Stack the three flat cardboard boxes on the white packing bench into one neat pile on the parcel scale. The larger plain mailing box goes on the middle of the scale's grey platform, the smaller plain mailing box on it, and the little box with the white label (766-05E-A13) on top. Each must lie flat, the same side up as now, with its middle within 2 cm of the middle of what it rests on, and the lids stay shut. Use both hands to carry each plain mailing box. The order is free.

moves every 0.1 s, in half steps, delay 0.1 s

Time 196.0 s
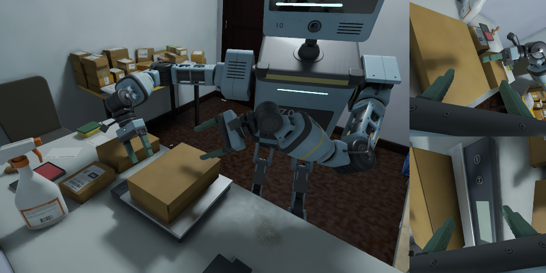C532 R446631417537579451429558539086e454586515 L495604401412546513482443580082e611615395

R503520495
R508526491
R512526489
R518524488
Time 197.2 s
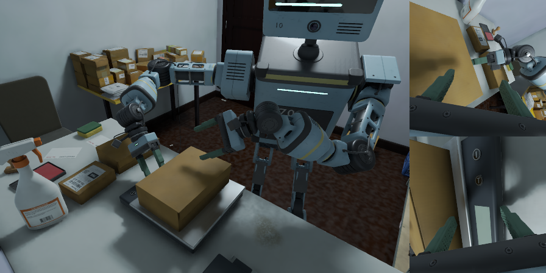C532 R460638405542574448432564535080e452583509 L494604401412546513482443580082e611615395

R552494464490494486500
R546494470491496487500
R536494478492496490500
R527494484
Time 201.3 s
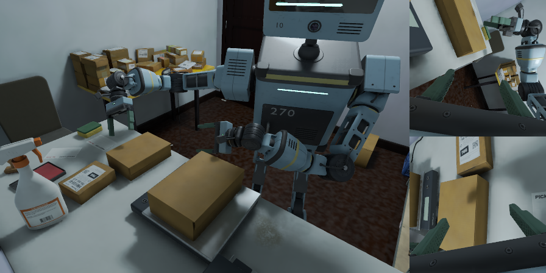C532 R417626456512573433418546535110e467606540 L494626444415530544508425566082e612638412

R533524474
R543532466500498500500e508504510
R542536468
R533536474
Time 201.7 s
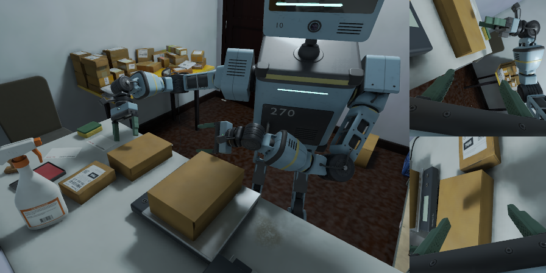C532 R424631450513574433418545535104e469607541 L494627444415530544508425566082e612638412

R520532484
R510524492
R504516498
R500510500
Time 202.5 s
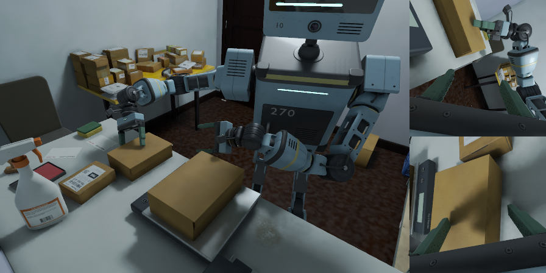C532 R429639446513573433418546534104e470609542 L494626444415530544508425566082e612638412

R513504501
R527506503
R541506503
R554506504
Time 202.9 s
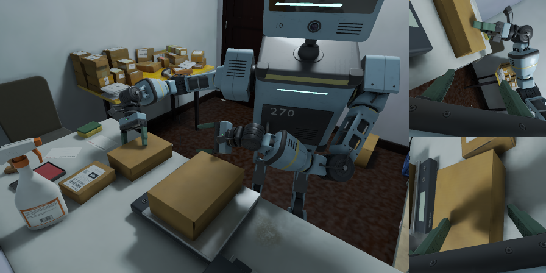C532 R432639446513573433418546535103e471610544 L494627444415530544508425566082e612638412

R562506504
R563504505
R563504505
R563504505
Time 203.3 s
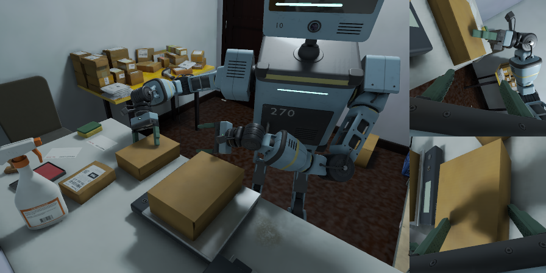C532 R444639447512573433418546535104e476612548 L494627444415530544508425566082e612638412

R561504506
R556504505
R547504504
R536504504e511498512
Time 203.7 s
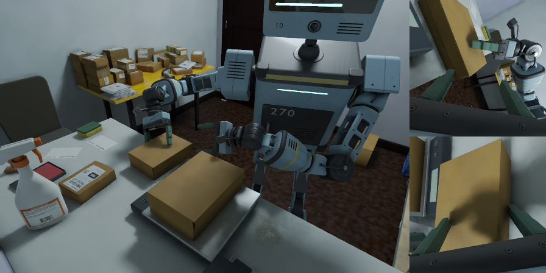C532 R456639448512573433418546535104e481614553 L494626444415530544508425566082e612638412

R524504503e506494509
R513504501
hold
hold
R509504501
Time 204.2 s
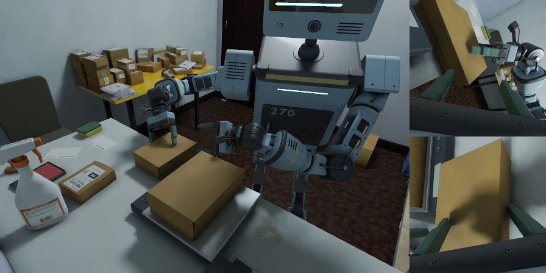C532 R459639448512573433418546535104e483614554 L494626444415530544508425566082e612638412

R512504503
R518504505
R525504506
R526504507
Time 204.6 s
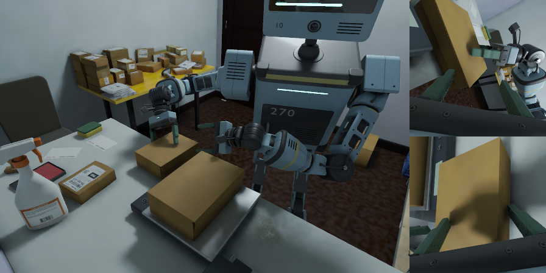C532 R461639449512573433418546535104e484614555 L494627444415530544508425566082e612638412

R527506506
R523506505
R518506502
R512506500
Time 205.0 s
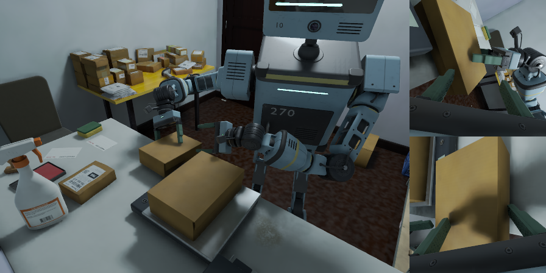C532 R465639450512573433418546535104e486614557 L494626444415530544508425566082e612638412

hold
hold
R504504498 L500500500500500500482
R502504497
R500500496
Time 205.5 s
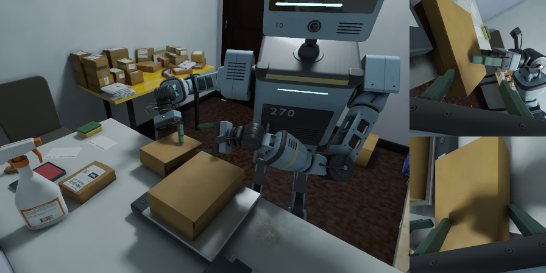C532 R466639450512573433418546535104e487614557 L494626444415530544508425566076e612638412

R499496494
R498496496 Le502486482
Le506470466
L501500498e507464459
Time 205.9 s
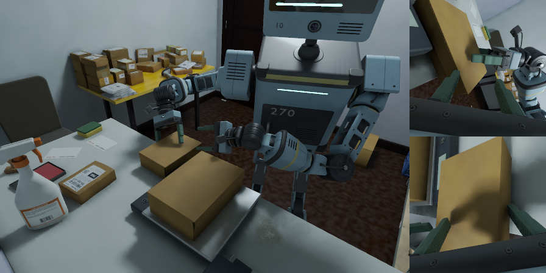C532 R466639450513574434418545535104e486614556 L494626444415530544508425566064e612637411

Le505462463
R499500502498500499500 Le503462466
R500490507498498496500 Le502470475
R500480514498496492500 L498502499
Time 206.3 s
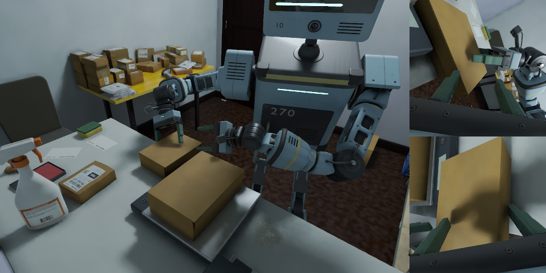C532 R465638450513574433418546535104e486614557 L494626444415530544508425566064e613629402

R506474523499494487500 L497506501496498500500e499492494
R511472531496494483500 L496512500490494501500
R514476533497492482500 L493520503483492501500
R515482529497492482500 L490528505479490503500
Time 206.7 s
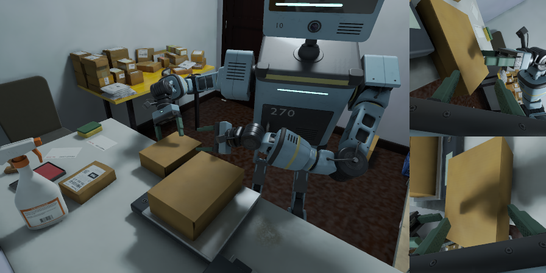C532 R467633455522571433421553531104e488615558 L493628444414531541507427568064e613626401

R513488520498494484500 L485526505479490503500
R512490510498496489500 L483522508483492501500
R512494500 L484514511490494501500
R510498495 L486506510
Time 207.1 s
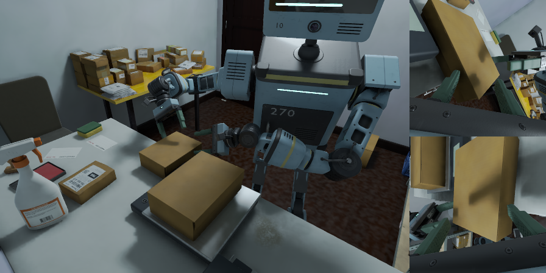C532 R470630459533566433426562526104e490616559 L490633445411535531503438578064e611629405

R509500494 L490502508497500501500
R509500494 L492498509
R509500494499498497500 L494498510
hold
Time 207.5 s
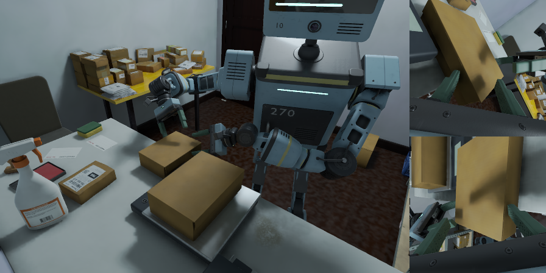C532 R471630459532567433426562527105e490616559 L488634446411536528501441581065e609630407

hold
R509496494 L494492510
R510488492 L492484512
R511474490 L491468513
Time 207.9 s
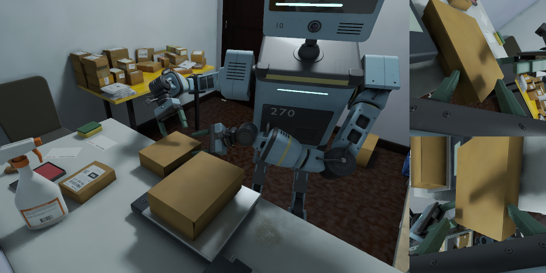C532 R471629459532567433426562527105e490616559 L488634446411536527500441581065e609630407

R511460490 L492454516e484476495
R513450491 L494444517e484472492
R513448491 L494442517e483472494
R511460490 L492454516
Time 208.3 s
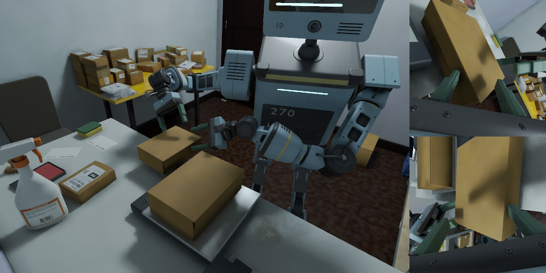C532 R471622459531568434426561528106e487613558 L488626446411537526499441581066e607626406

R511474490 L492466516
R513486491
L494490517504506505500
hold
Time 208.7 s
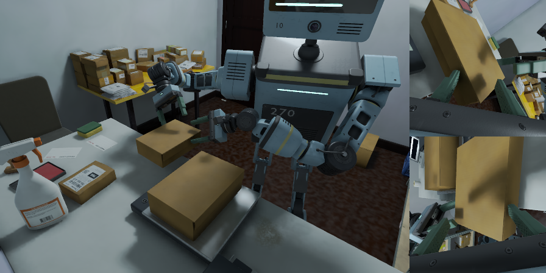C532 R471615459531568434426561528106e485612557 L488620446411537526499441581066e606623405

hold
R511492490 L492486516e492486497
R511480490 L493474515e490472489
R511462490 L495458516e488458485
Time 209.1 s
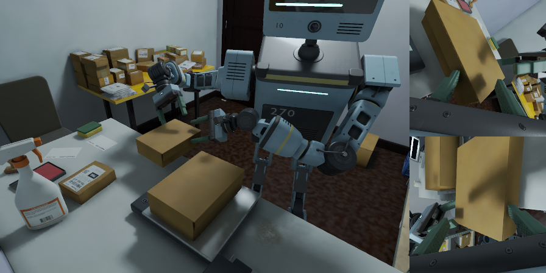C532 R471615459531568434426561528106e484612557 L488619446411537526499441581066e605623404

R512448489 L495444516e487442480
R515438484 L496432509e489432476
R519434474 L501428498503504502500e492440478
R525442457 L506436483502502501500
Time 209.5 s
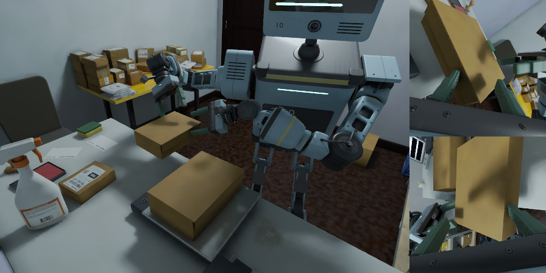C532 R471604458531568434426561528106e480608554 L488609445411537526499441581066e604611399

R531456441 L513452468502502501500
R540474423493494496500e456464457 L521470449502500501500
R545490412e457464456 L526484438500498500500
R549498405494494494500e456458443 L528494430500498500500
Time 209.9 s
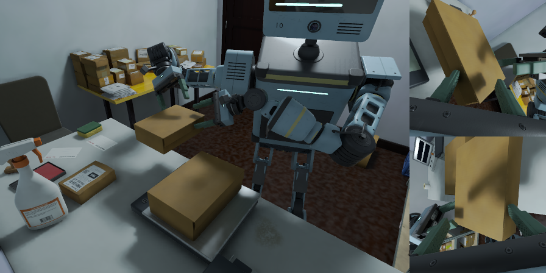C532 R475595448531568434426561528106e470601546 L492600435411539522495442581066e608604393

R551500402496494495500 L530496427500498500500
R552502400496494495500 L532498425499498502500
R551508402496494495500 L532504425498498499500
R549504401493494496500 L529500426498498499500
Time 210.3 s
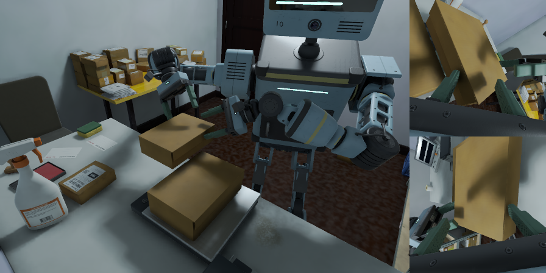C532 R483595428533568435425561527106e460592533 L500600416411542516488445582066e619601387

R549502401 L527500425500498500500
R549502405496494495500 L529500426500498500500
R548504410496494495500 L527500432500498500500
R541504422e488472426 L521498445500498500500
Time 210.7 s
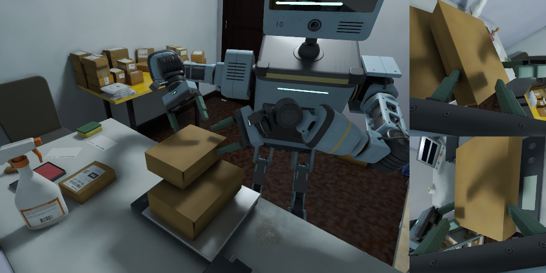C532 R491596409534568435425561525105e454582515 L508601397412546510482447583066e629600382

R536502437e493484436 L515498458499500502500e518494490
R529500455 L506498475499502502500
R522498469493496496500 L500494488501502503500
R516498482 L496496502
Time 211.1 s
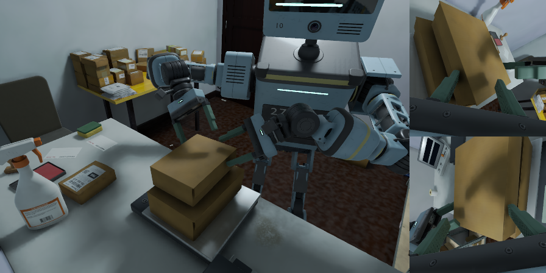C532 R496596396534568435425561525106e452577502 L513601385412548505477450583066e634599380

hold
R512498493496496495500
hold
hold
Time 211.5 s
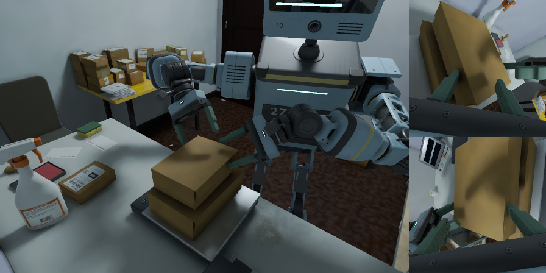C532 R497596395535568435425561524105e452577500 L513601383413548504476450583066e635598380

R510502495 L490500515
R512506496496498495500 L490504515
R512512496 L492510516
R511514498 L493510515502508504500
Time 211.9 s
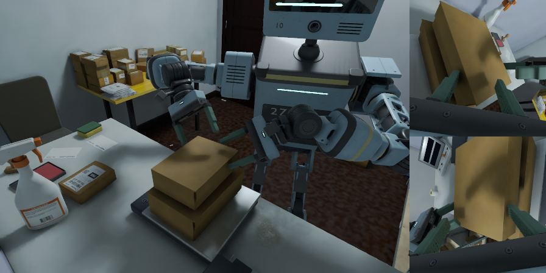C532 R497597395535568435425561524105e452577501 L513602383413548504476450583066e635599380

R511512498 L493508515
R509508497 L491504513
L491502513
hold
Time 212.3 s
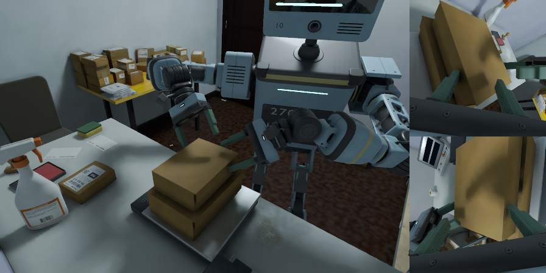C532 R497599395535567435425562524105e452578501 L514604384413548505478450584066e636600380

hold
R507504497498498496505 L495498511502504504510
R503504499 L497496508
R495498504 L504492500
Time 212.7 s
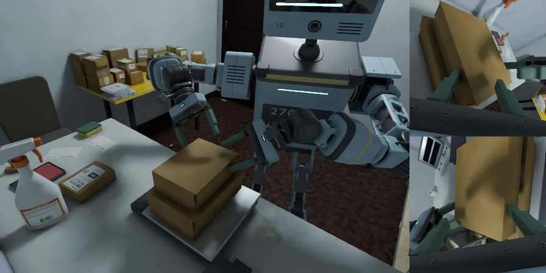C532 R498599395535567435425562523110e452578501 L514604384412548506478450584067e636601380

R487490509498500496500 L513486491
R484478511 L517476485502502501500
R481472511499500497500 L519468479503502499500
R476474508502498494500 L520464465506502499500
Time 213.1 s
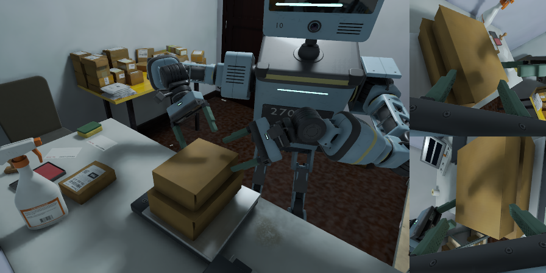C532 R496597397536566434426563522110e452578504 L516601383412547508480448583076e637600379

R472482506504498491500 L520466454508502498500
R467496503507498485500 L520482444514504497500
R465512499507498481500 L519504441517504496500
R461528498507498478500 L517532444518504495500
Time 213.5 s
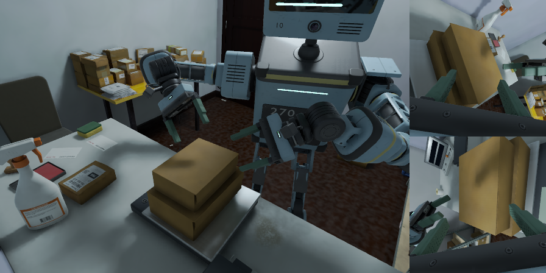C532 R490593398542565436430568523110e452579506 L520595373413548512480444580076e639597378

R456538498508498477500 L515556450520504494500
R454542497508498477500 L512578463520504494500
R456542498508496477500 L509592475520506494500
R458540499508496477500 L507598481519504496500
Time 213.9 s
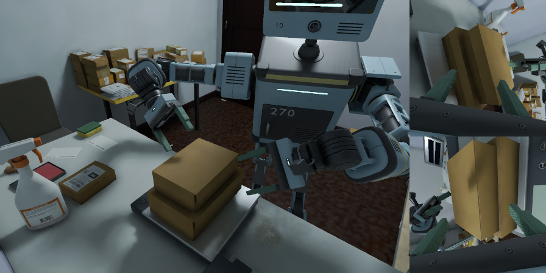C532 R480600398554560441443578526110e452581506 L523606362416549522480433572076e637602380

R461536498510498478500 L505596484519504496500
R466532497507498481500 L505582489515504495500
R473526497504498486500 L504564491512502496500
R481518500504500491500 L503544492508502498500
